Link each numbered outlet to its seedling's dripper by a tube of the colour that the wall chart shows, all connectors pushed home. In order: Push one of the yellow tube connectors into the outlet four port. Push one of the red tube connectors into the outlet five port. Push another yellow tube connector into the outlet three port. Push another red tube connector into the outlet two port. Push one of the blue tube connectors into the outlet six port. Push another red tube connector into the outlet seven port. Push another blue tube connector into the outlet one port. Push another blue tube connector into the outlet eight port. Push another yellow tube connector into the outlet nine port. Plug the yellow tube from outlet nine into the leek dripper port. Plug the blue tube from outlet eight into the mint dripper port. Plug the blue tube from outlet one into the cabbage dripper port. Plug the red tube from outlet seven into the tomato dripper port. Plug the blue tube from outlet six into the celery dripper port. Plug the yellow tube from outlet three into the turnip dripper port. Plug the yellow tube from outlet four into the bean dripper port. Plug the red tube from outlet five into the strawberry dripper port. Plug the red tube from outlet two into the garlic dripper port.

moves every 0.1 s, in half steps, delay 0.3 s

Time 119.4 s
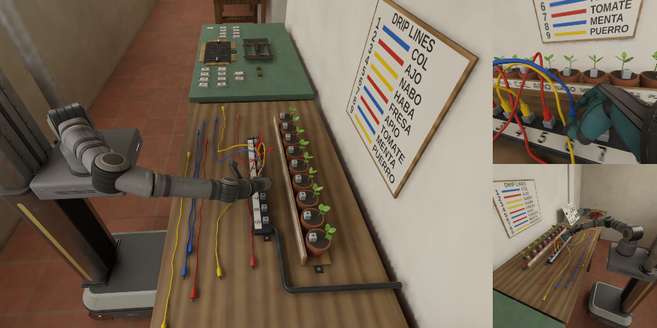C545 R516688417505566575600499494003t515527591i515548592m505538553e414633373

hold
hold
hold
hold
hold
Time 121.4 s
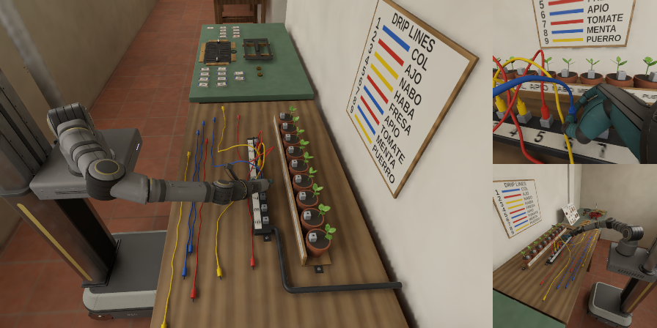C545 R516690416516565574599490487003t518528591i516548591m505538553e410636371

R499516506487510501500
R496512505492510495500
R495512503500510493500
R497512502504510495500
R497512502504508500500
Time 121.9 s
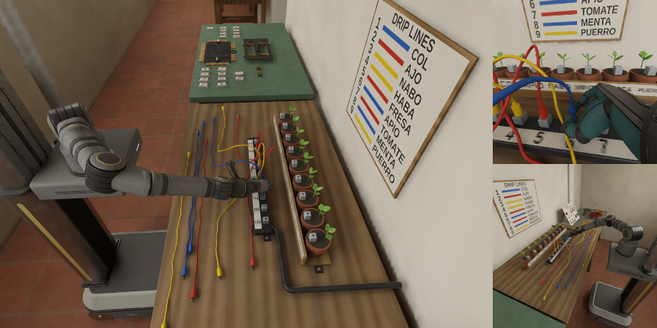C545 R516691416519570569598494480002t519528591i516548591m505538553e412629371

R498512501504506502500
hold
hold
hold
hold
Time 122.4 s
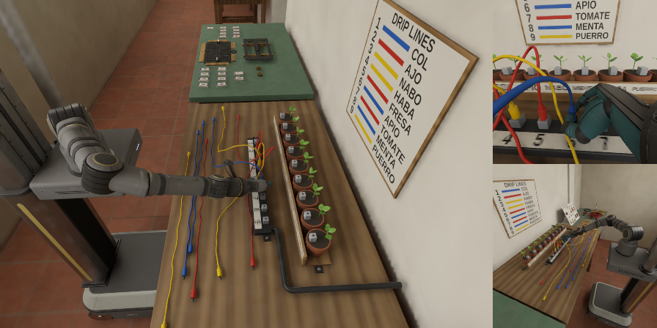C545 R516691416525567570596492474002t518528591i516548591m505538553e411630370

hold
hold
hold
hold
hold
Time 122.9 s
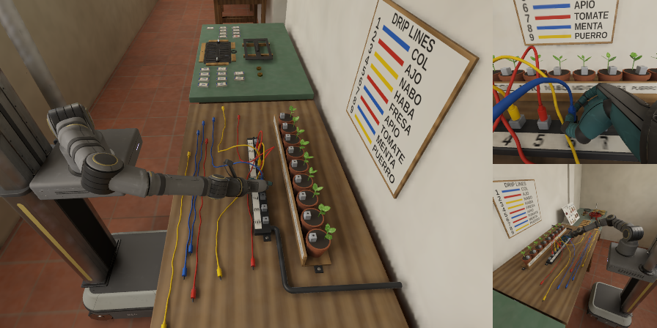C545 R516691416525567570596492474002t518528591i516548591m505538553e411630370

hold
hold
hold
hold
hold
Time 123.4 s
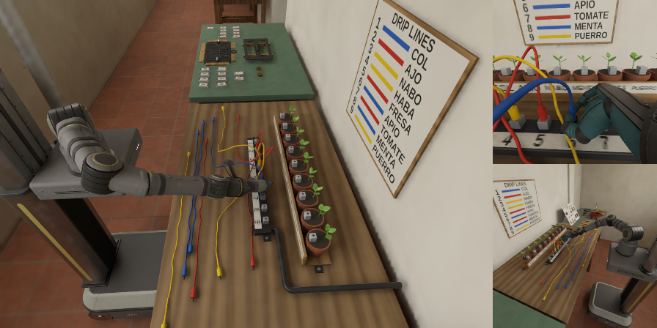C545 R516691416525567570596492474002t518528591i516548591m505538553e411630370

hold
hold
hold
R498506501t499519489i503483489
R498502501t498511495i501492495m500499503
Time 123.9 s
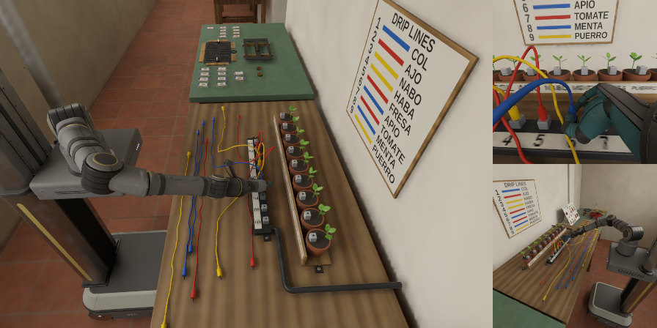C545 R516691416525567570596492474002t518528591i516548591m505538553e411630370

R499500503t496500499i499504499m500499507
Rt496494501i499509500m500500507
R500502500501500502500t497493501i499509500m500500503
Rt498494500m500500502
R500500500t500498499i500502500m500500503
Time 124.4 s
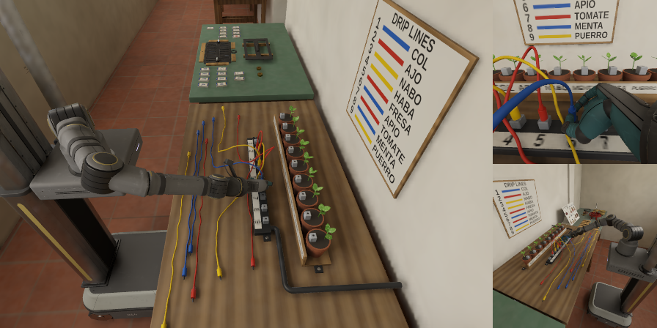C545 R515691417524567570596492474003t516528590i515550591m505536558e411629370

hold
Ri500499500
R499494494
R494482483
R486464471
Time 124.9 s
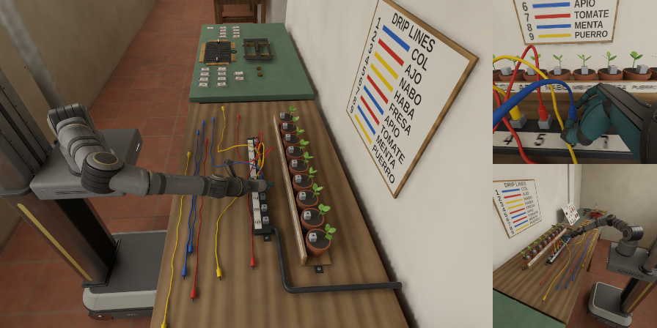C545 R515691416524567570596493474013t514522590i514557591m505537562e411629370

R480444465
R475422468
R470404479
R468390490
R467384497
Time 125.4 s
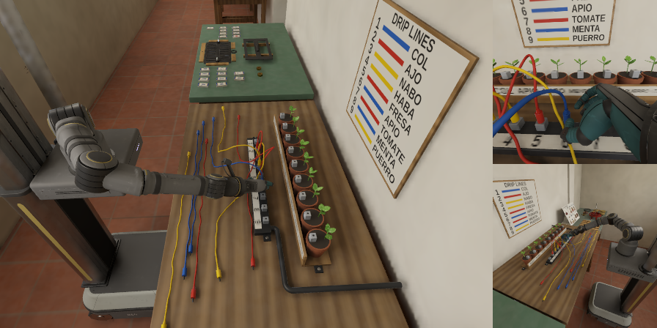C545 R513685412524567570596493474012t515522590i514557591m505537563e407623367

R468386499
R471392499
R474404500
R479420501
R487444501
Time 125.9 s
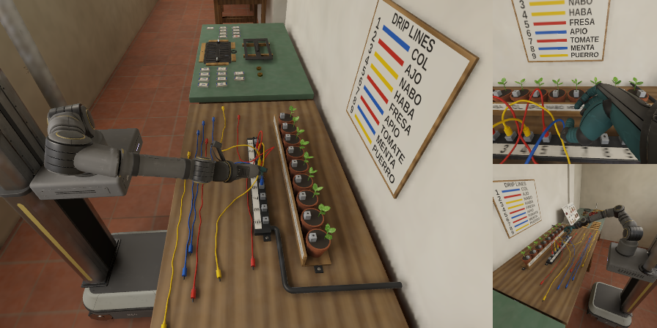C545 R507662410524567570596493473012t515522590i514557591m505537563e398603367

R493468500
hold
hold
hold
hold
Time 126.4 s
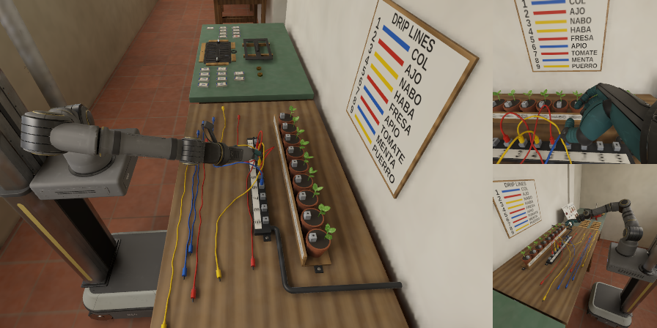C545 R503648410524567570596493474012t515522590i514557591m505537563e393596369

R501502502
R501508509497498502500
R501520521493494507500
R500534538484488512500
R499546550476484515500
R497550559468480517500e552458564
R495546560461478517500e552448583
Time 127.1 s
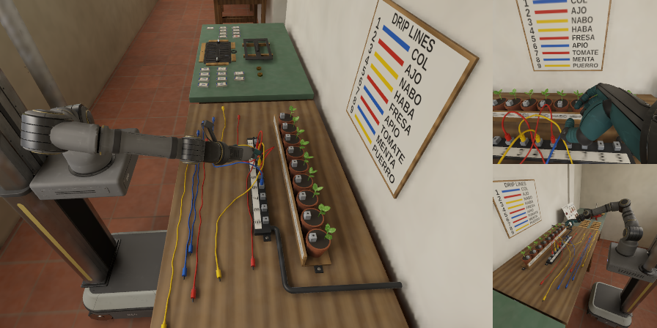C545 R503650412521569569597494476012t515522590i514557591m505537563e395595371

R498532549453478511500e548438602
R507514512440482502500e534432611
R514496444428488491500e513434607
R509490357413494482500e493442587
R483494274401496482500e479454560
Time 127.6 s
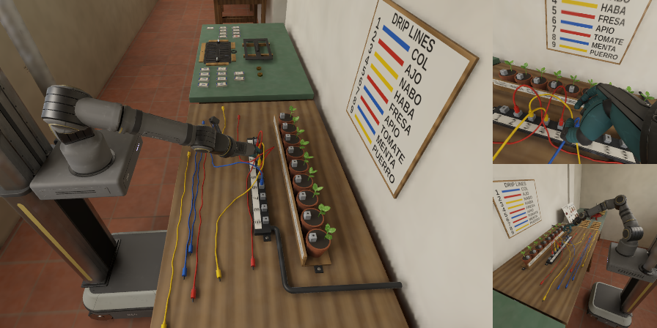C545 R502660422504586550600501491012t515522590i514557591m505537563e405584388

R446498218392496490500e470462535
R408492196390496501500e467470523
R380478207395496509500
R366464237404498516500
R363456279417500519500
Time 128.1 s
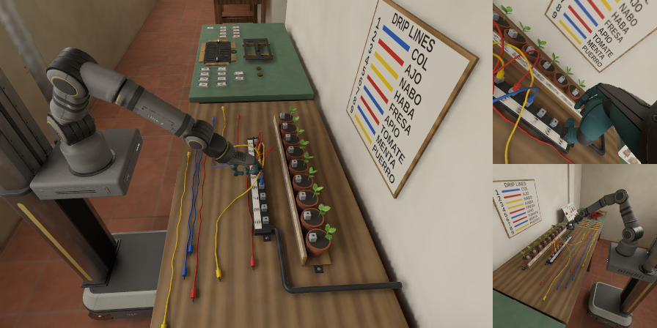C545 R499660383512598488599488500012t515522590i514557591m505537563e402575399

R374454322431502522500e478482514
R394460366446504520500
R420470406463504516500
R453482447478502509500
R477492474
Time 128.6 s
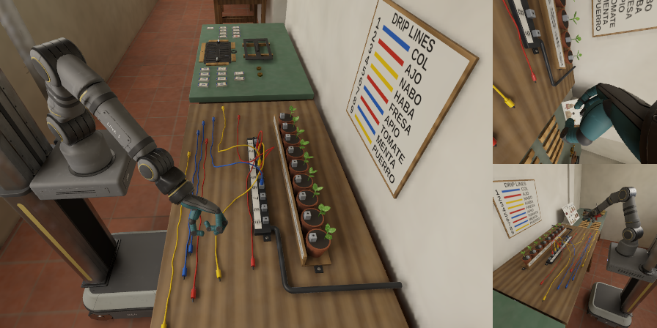C545 R473652333504574432600501506012t515522590i514557591m505537563e395570402

hold
hold
hold
hold
hold
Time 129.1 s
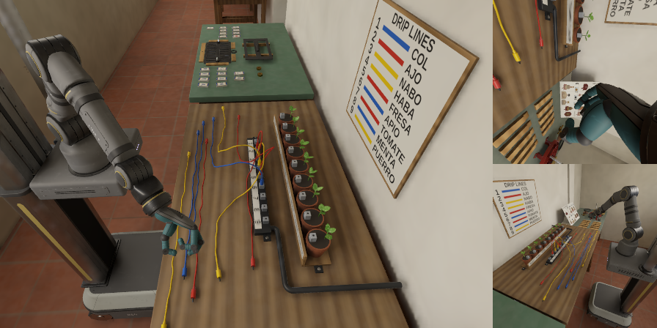C545 R465648323499564423600506505012t515522590i514557591m505537563e394570402

hold
R500522500
R501550502
R501586502
R500612500501500502500
R501626497
R500626493
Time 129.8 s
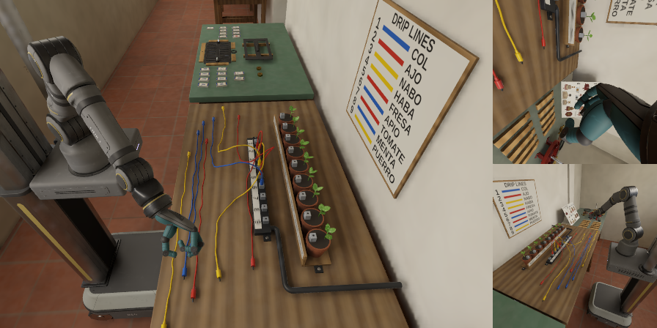C545 R465653323499564423600507504012t515522590i514557591m505537563e398572400

R500606486500502500500
R497582481
R499548484
hold
R501506497
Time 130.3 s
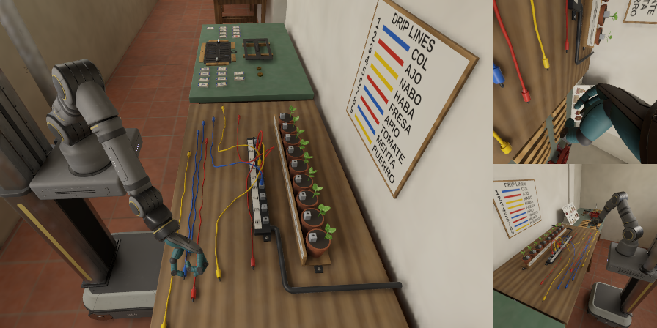C545 R465677321498564423600507504012t515522590i514557591m505537563e409584393

hold
hold
R498514504
R496532509500498500500
R495556515e515530483
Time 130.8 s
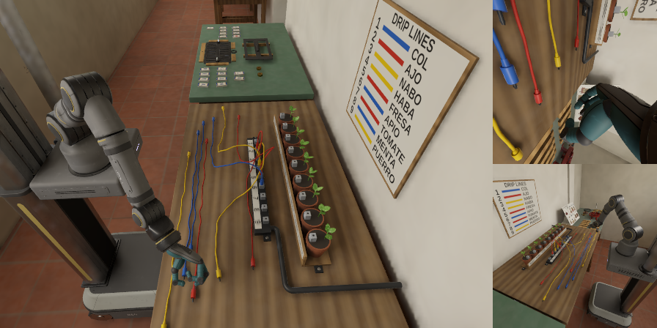C545 R464682320498564423600507503012t515522590i514557591m505537563e410586391

R495572515
R496574512
R496570509
R499556506
R499542503
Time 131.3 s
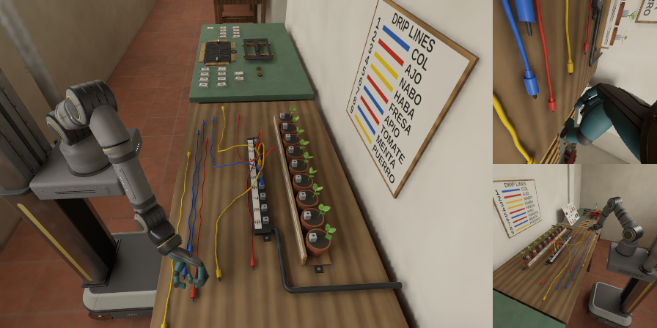C545 R463693322499564423600507504012t515522590i514557591m505537563e414592388

R500524500
hold
hold
hold
Rt500505500i500496501
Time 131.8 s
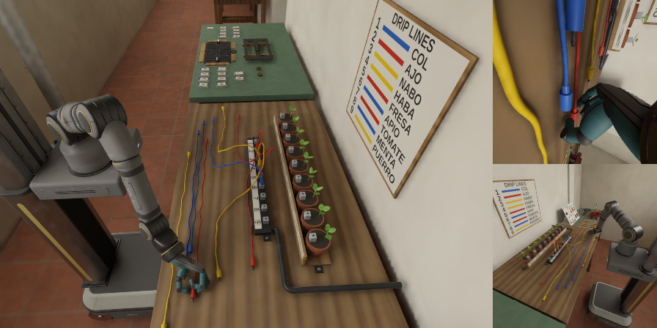C545 R463701323499564423600507504012t515522590i514556591m505537563e417598386

hold
Ri500496501
Ri501495500
Rt500501500i501495500
Rt500502500i501495500
Rt500502500i501495500
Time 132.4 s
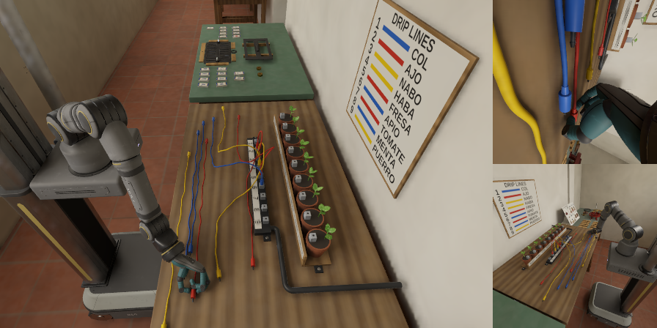C545 R464701323499564423600507504006t515526590i515553592m505537563e417598386

Rt500502500i500497500
Rt500500499i500498499
Rt500502498i501496498m500500498
Rt500504497i501494497m500500497
hold
Rt501505498i501494497m500500497
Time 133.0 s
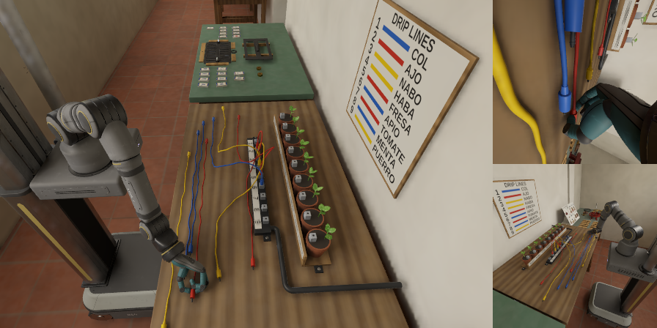C545 R464701323499564423600507504004t515527590i515550592m505537562e417598386

Ri501494498
Rm500500497
hold
hold
R497484499t501508497i502491496m500500498
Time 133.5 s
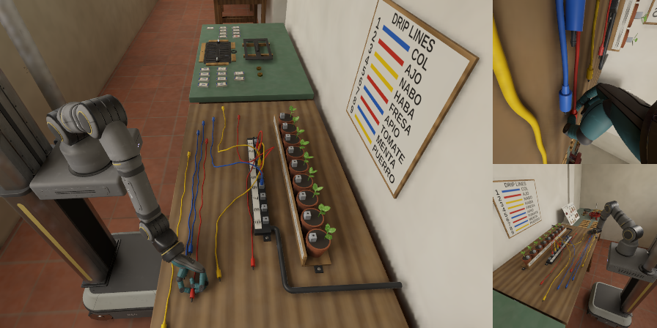C545 R464701323499564423600507504003t515528590i515550591m506537558e417598386

R498462501501500502500t501511495i502489494m500500498
R504428507509502499500i502489494m500500498
R512406516517504497500t501508497i502492496m500500498
R524400530529506494500t500505498i501495498
R532404544537508491500t501506497i501494497m500501498
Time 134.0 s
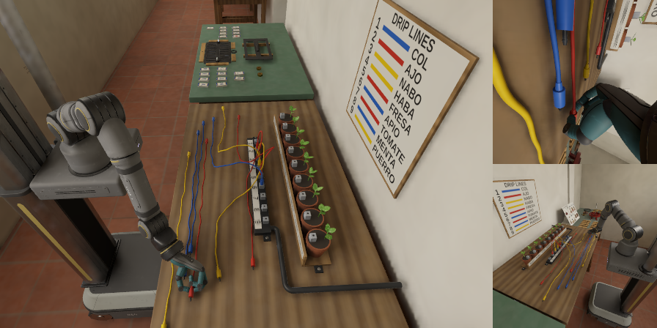C545 R463696323499565424600507504003t515528590i515549591m506537555e415594388

R540416555543508490500t501507497i500492496m500501499
R543428561546510490500t501509496i501491495
R544442562546510490500t501510496i502490495
R545452564546510490500t501511495i502489494
R543462565546508490500t501512494
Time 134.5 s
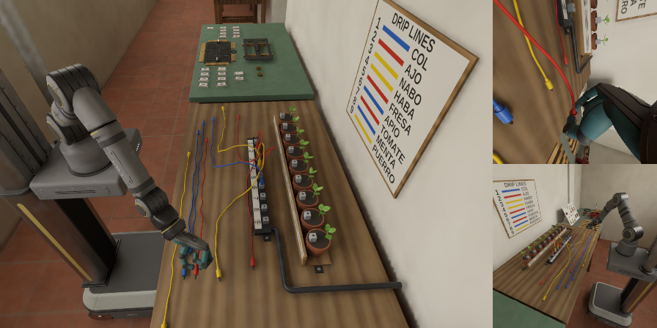C545 R470677333500582443600500500003t515528590i515549592m506538553e403580391

R544470567546508490500
R544476567546508490500
R544482567546510490500
R544486567546510487500
R544490567546510487500
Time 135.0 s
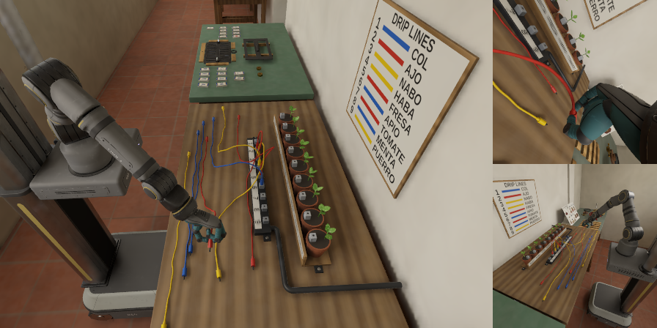C545 R479670347503596473600495492003t515528590i515549592m506538553e396578387

R544492567546508487500
R543494568546508490500
R543496568546508490500
R543500568546510490500
R544502569545510488500
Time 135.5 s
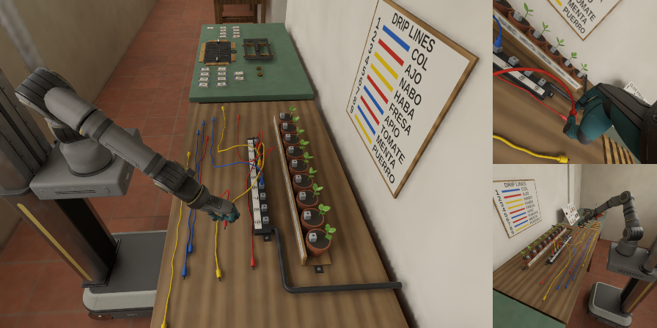C545 R488668363510599505598491483003t515528590i515549592m506538553e394582381

R545504571545510488500
R546504573545510488500
R548506576546510490500
R550510580546510490500
R554514582545508488500
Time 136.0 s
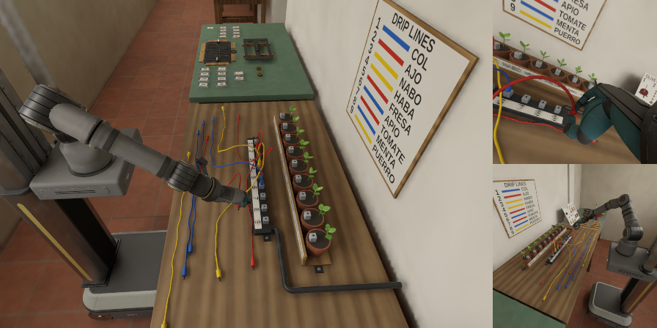C545 R498668378518592536596491473003t515528590i515549592m506538553e396589376

R560524585545508488500
R563538586540508489500
R559560572528506492500
R548576555514504496500
R531576530
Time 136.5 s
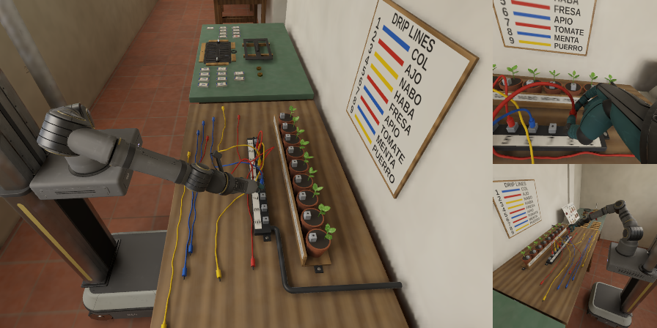C545 R510671396527574562593495465003t514528590i515549592m506538553e403603370

R516564514
R505540504
Rt502508496i502492495
Rt501505498i501494497
hold
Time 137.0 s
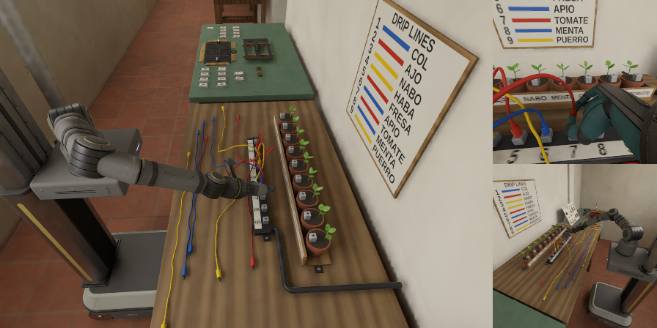C545 R516685404529569566593496463003t514528590i515549592m506538553e410617370

hold
hold
hold
hold
hold
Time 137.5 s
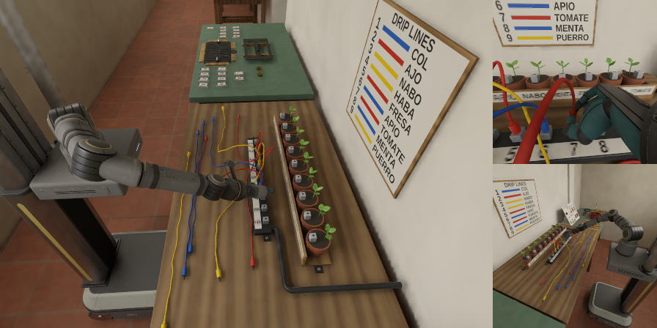C545 R516685404530570565593496463003t515528591i515549592m506538553e410618370

hold
hold
hold
hold
hold
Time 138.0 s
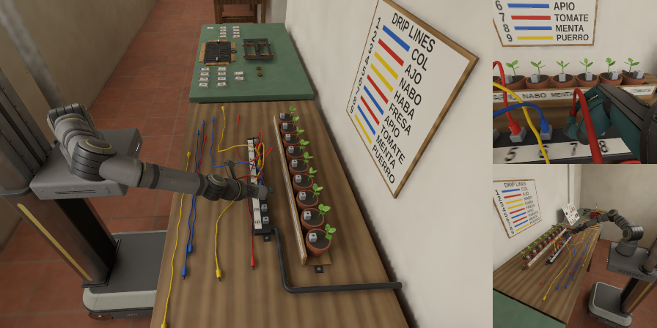C545 R516685404530570565593496463003t515528591i515549592m506538553e410618370

R498508501490500506500
R498514501483500511500
R499516503482500509500
R500514500
R500512500
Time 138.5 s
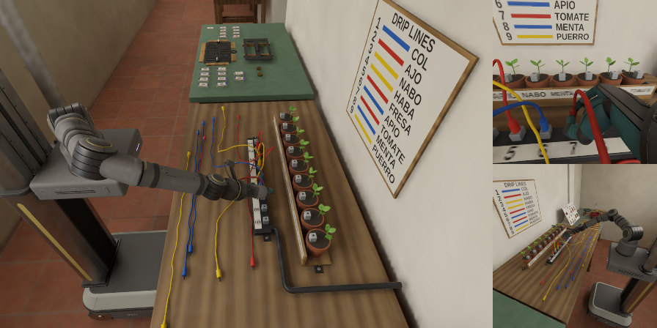C545 R516687404528573563593496463003t515528591i515549592m506538553e411615372

R500514500t501507497i501493496
Rt501508497
Rt501509496i502492495
Rt500510496i502490495
Rt500511495i502489494
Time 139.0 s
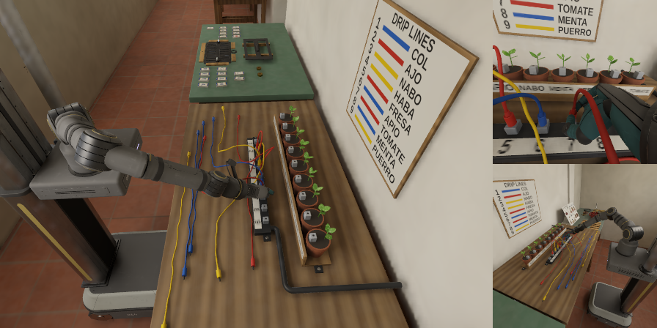C545 R516689404527576559593496463003t516528590i515549592m506538553e413614374

Rt500512495
hold
hold
hold
hold
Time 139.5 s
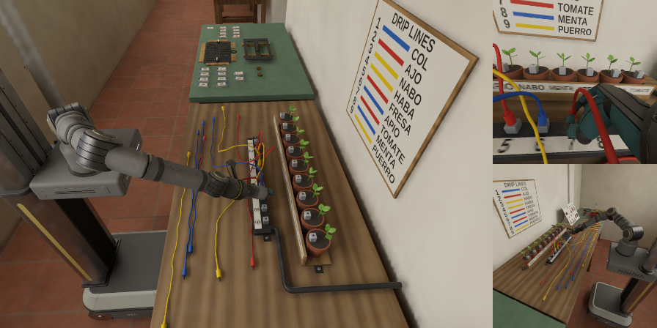C545 R516689404527576559593496463003t516528590i516549591m506538553e413614374

hold
hold
hold
hold
hold
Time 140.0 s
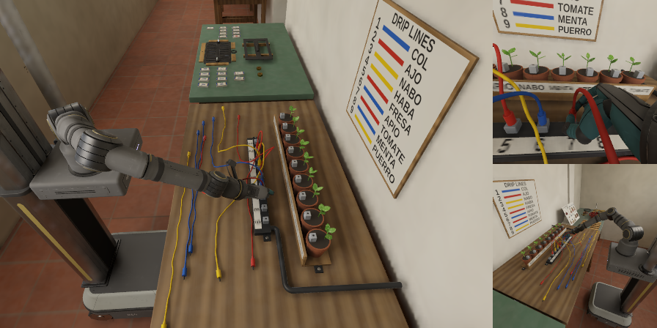C545 R516689404527576559593496463003t516528590i516549592m506538553e413614374

hold
R500500500501500502500
R500496500
R501492502
R501488502t499510495i502490494
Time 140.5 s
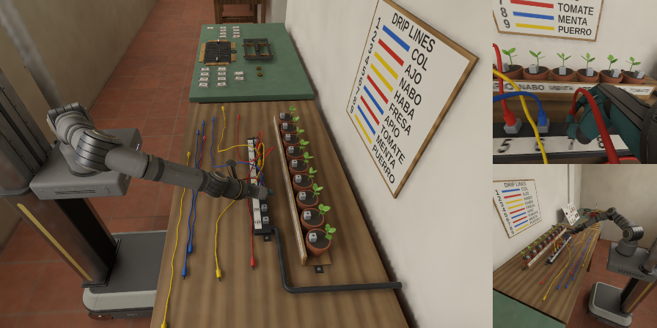C545 R516689404526576559593496463003t516528590i516549592m506538553e413614374

R501488502t499506497i501493496
Ri500494496
Rt500507497i500493496
Rt500505498i501494497
hold
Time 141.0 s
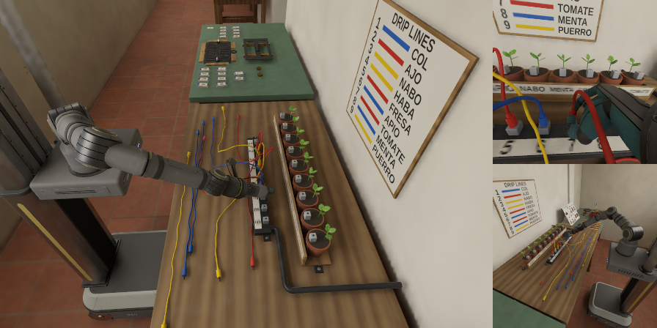C545 R516687404526576559593497463003t515528591i515549592m506538553e413612375

hold
hold
R502498499
R502498499498500501500
R503502501
R501506502
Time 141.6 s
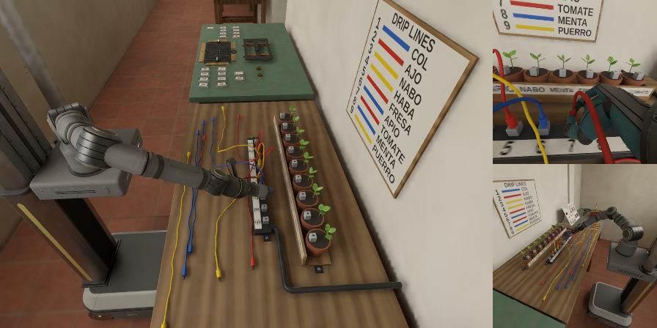C545 R516687404526576559593497463003t514528591i515549592m506538553e413612375

R500510500
R499510498
R501508497t501506497
R502506499t501508496i501493496
Rt501509496i502492496
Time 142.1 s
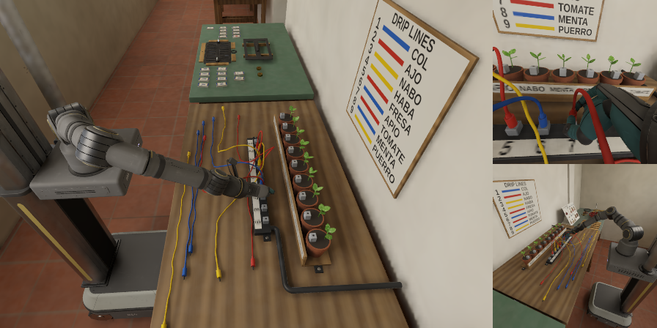C545 R516688404526577559593497463003t515527591i515549592m506538553e414612375

Rt501510495i502491495
Rt501511495i502490495
Rt500512494i501489494
hold
hold
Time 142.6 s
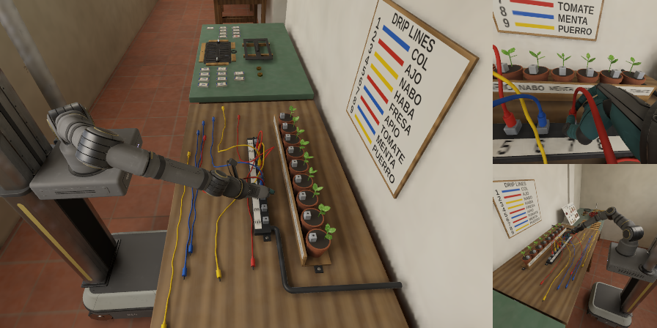C545 R516688404526577559593497463003t516527590i517548592m506538553e414613375

hold
hold
R502508499502500503500t502517491i500486490
R504512500501500506500t502520489i500484488
R503516501499500506500i501483488
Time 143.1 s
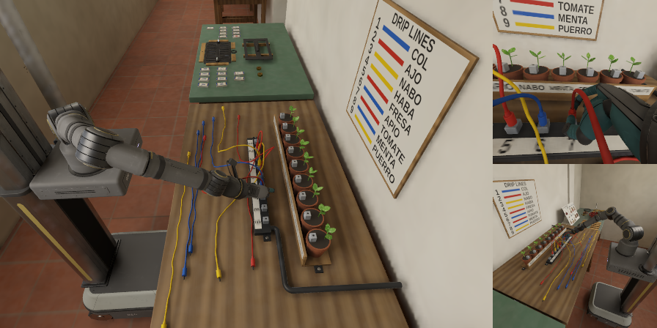C545 R516688404525577559593497463003t515527590i519547592m506538553e414613375

R501516502495500503500t502520488
R499516503492502498500
R498518504492506491500
R495518503498508489500
R496518500506510491500
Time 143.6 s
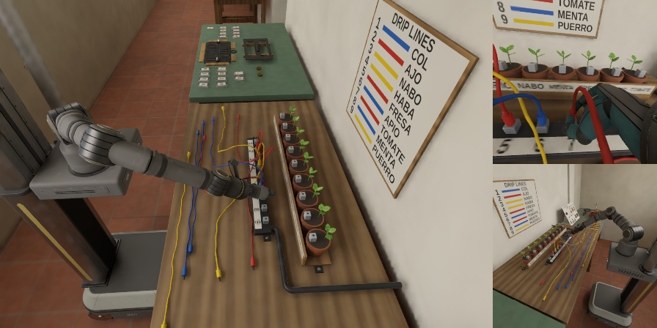C545 R516689404524578557593499463003t517527590i516548591m506538553e415612377

R500516500511510498500
R500512500512510504500
R501514502507510512500
R504514502500510514500
R504514502490510511500
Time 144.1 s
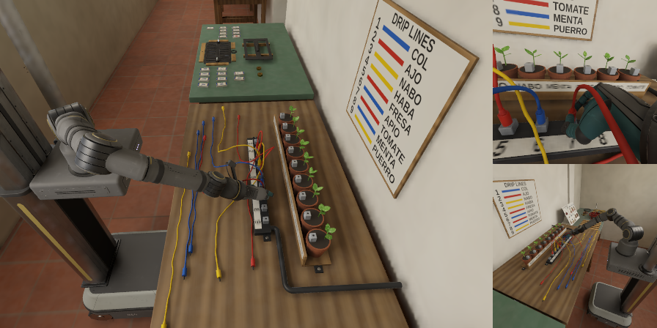C545 R516691404532575558590496456003t517527590i516548592m506538553e413615373

R503514505487512506500
R500516504489510497500
R500516504496510493500
R501516502503510493500
R501516502506510499500
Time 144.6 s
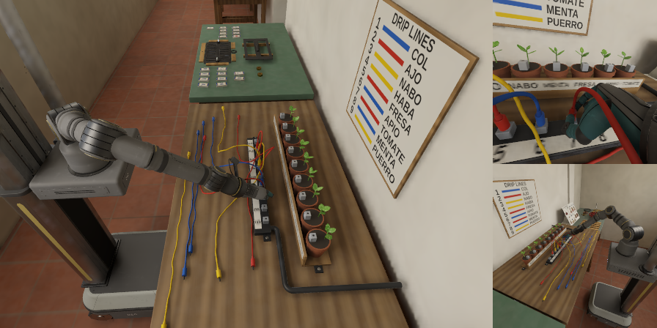C545 R516691404532579552587498450003t517527590i516548592m506538553e416609379

R501516502506508501500e497516492
hold
hold
hold
hold
